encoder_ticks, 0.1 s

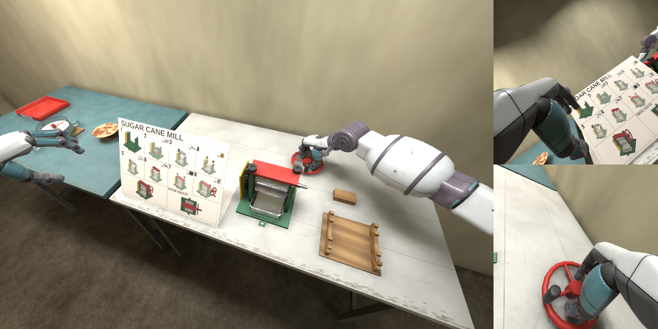R joints 66 52 -59 92 58 -48 11, 771 -270 25, 2 2 -100, 90 44 2, 30, tips 21 23 153, 22 92 155, 8 54 93. L joints 106 107 -102 117 151 -22 -73, 539 500 263, 45 -29 -85, -72 45 -53, 71, tips 21 -12 153, 34 -104 155, 9 -104 154. Torso joints 509. Base. Head 0 48. Camera 175 0 658, 67 0 -74, 0 -100 0
2794,2636,1375,3100,2712,1502,2173,30,21,23,153,22,92,155,8,54,93,3257,3266,887,3382,3762,1799,1218,71,21,-12,153,34,-104,155,9,-104,154,509,0,0,2048,2048,2592

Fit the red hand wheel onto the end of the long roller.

2794,2637,1375,3102,2711,1503,2174,24,21,27,153,22,86,155,8,54,93,3257,3266,886,3382,3762,1799,1218,71,21,-12,153,34,-104,155,9,-104,154,509,0,0,2048,2048,2592
